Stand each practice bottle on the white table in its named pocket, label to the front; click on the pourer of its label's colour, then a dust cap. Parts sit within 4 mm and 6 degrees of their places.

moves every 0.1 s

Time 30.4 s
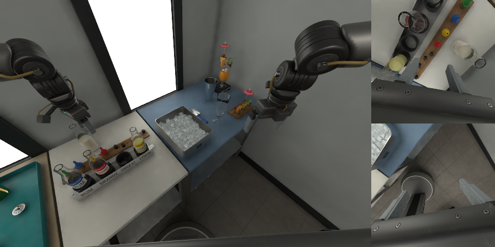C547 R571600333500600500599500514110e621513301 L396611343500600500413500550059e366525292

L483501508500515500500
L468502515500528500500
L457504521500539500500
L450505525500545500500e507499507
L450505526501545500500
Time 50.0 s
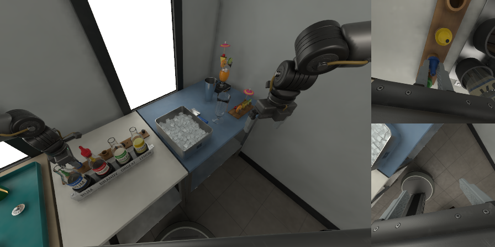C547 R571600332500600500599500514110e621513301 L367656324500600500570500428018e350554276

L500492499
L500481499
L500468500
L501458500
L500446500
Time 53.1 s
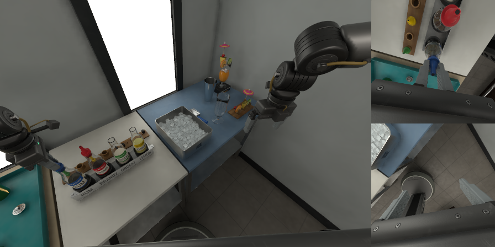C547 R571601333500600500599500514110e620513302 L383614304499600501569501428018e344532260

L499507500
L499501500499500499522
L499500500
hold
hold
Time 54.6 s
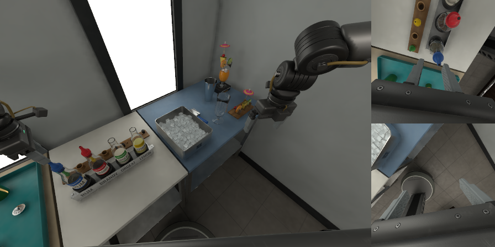C547 R571600333500600500599500514110e621513301 L381604306500600500569500428040e346526258

L463512530
L461525526
L462539518
L466550509
L471557502
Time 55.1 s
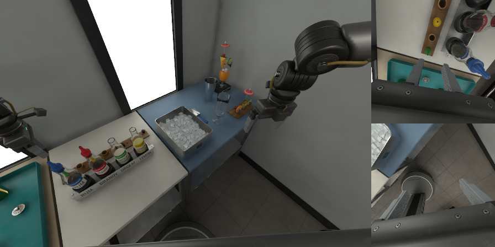C547 R571600332500600500599500514110e621513301 L362617318501600499569499428040e346532262

L479560496e493535499
L486558493e493538497
L493546492e495530496
L497531493e496520495
L500515496e498511497
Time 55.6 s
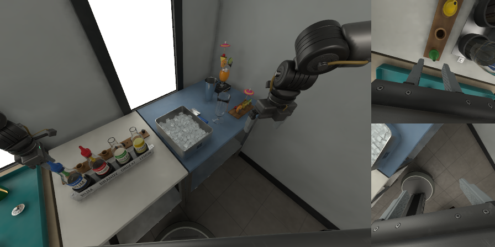C547 R571600332500600500599500514110e621513301 L356640316500600499569499428040e344546262

hold
hold
hold
hold
L500508499
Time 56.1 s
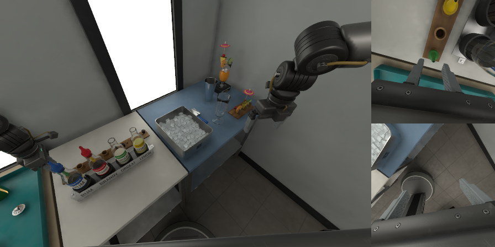C547 R571601332500600500599500514110e621513301 L356643315500600500570500428040e344548262

L500516499500500500497
L500523500
L500525501e501513506
L500523500e501514504
L500519500
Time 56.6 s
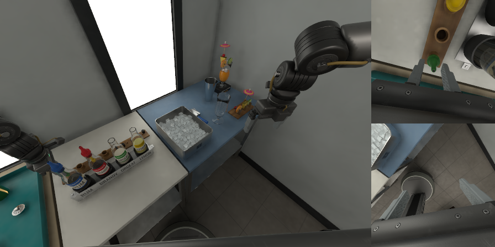C547 R571600332500600500599500514110e621513301 L356654315500600500570500428037e344552264

L500511500
L501505500
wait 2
L500500500
L499500500500500500463
hold
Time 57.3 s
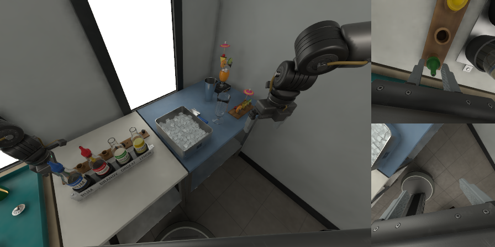C547 R571600332500600500599500514110e621513301 L356656315500600500570500428037e345554265

L500500500
hold
hold
hold
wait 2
L500490500
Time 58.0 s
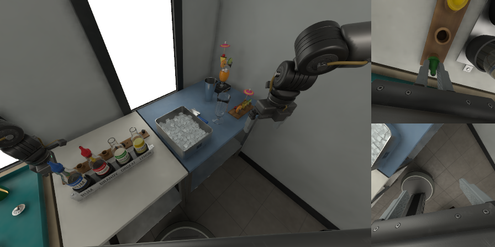C547 R571600332500600500599500514110e621513301 L356656315500600500569500428018e345554265

L500479500
L500466500
L502458501
L511454508
L522454518
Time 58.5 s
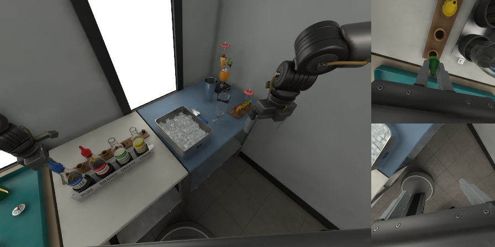C547 R571600333500600500599500514110e621513301 L356642315500600500569500428018e343549262

L535459529e513477530
L545464537e521470542
L551466540e529465549
L553466539e531468546
L556467533e534466541
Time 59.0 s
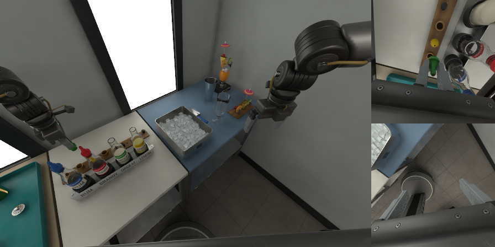C547 R571600332500600500599500514110e621513301 L376623331500600500569500428018e354535280

L558467527e535468536
L560467519e535470531
L561470511e535469525
L559479497e529474518
L554488485e522482513
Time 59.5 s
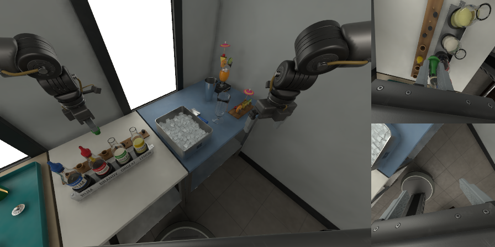C547 R571600332500600500599500514110e621513301 L407607340500600500569500428018e371519295

L542496480
L528501482
L514502490
L505501496
L501500500
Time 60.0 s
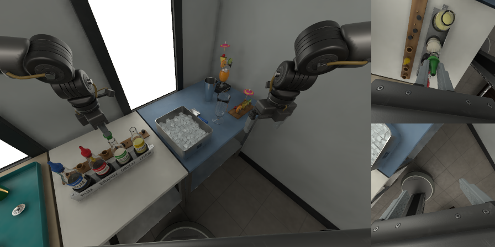C547 R571600333500600500599500514110e621513301 L420607334500600500569500428018e375518298

hold
hold
L500505500
L500511499
L500517499
L500518500
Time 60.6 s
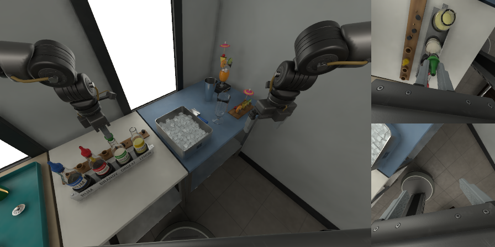C547 R571600332500600500599500514110e621513301 L421610333500600500569500428018e375520299

L500517500
L500514500
L500512500
L500513500
L500514500
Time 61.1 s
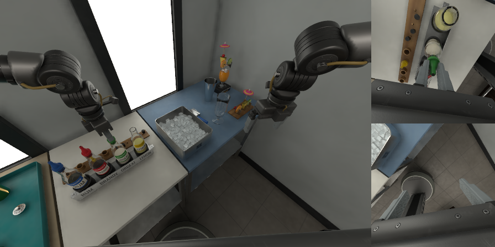C547 R571600333500600500599500514110e621513302 L421615334500600500569500428018e375523301

hold
hold
hold
hold
L499507500
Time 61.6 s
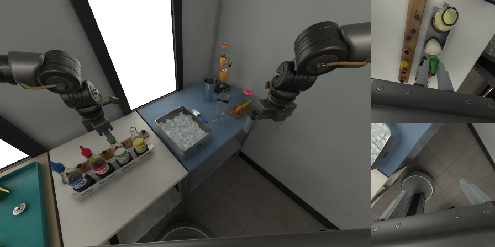C547 R571601333500600500599500514110e620513302 L421615334500600501569500428018e375523301

L499501501499500500522
L499500501
hold
hold
L501496498
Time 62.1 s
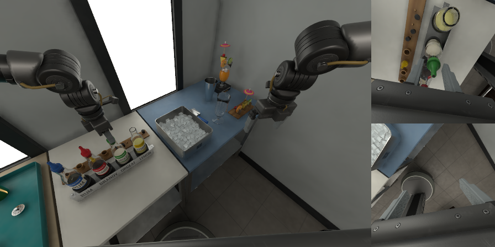C547 R571600332500600500599500514110e621513301 L421615333500600500569500428040e375523300

L500489499
L499481501e501486494
L498475502e501482492
L495475503
L485482509
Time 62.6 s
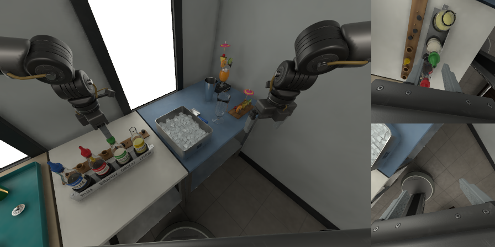C547 R571600332500600500599500514110e621513301 L420607334500600500569500428040e375517297

L474493516
L462507518
L454518515
L450531505
L451540496
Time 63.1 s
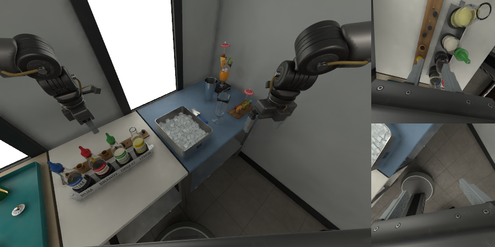C547 R571600332500600500599500514110e621513301 L402610340500600499569499428040e368522293

L454548490e475527484
L458551488e478530486
L464553488e479537487
L471552489e481541488
L479543491e486536490
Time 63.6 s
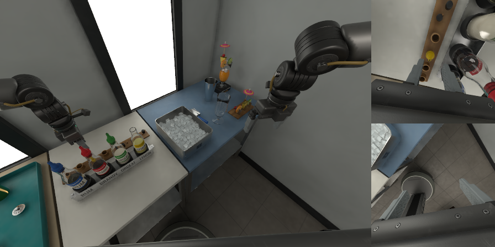C547 R571600332500600500599500514110e621513301 L383635336500600499569500428040e358539287

L488529493
L495514497
hold
hold
hold
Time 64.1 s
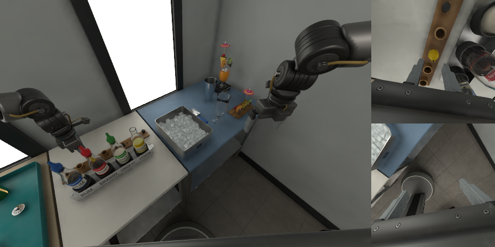C547 R571600333500600500599500514110e621513301 L379642334500600500569500428040e356545286

hold
L500508500
L500516500500500500496
L500524500
L500526500
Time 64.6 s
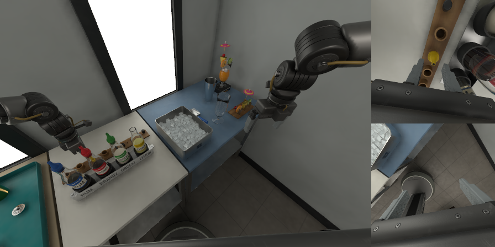C547 R571600332500600500599500514110e621513301 L379648334500600500569500428036e356547287

L500524500
L500518500
L501511500
L501506500
L500502500
